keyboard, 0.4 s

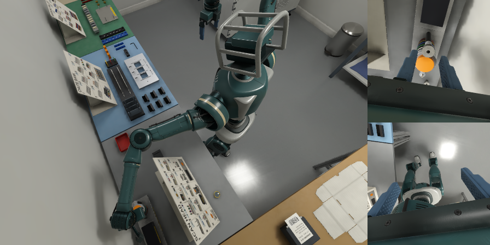R 103 652 854, 0 100 0, 65 0 76, 110. L -260 951 -24, 0 100 0, -90 0 -44, 40. Base. Camera 2004, -4 90 44, 100 5 0

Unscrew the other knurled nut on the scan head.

L> d1 f23
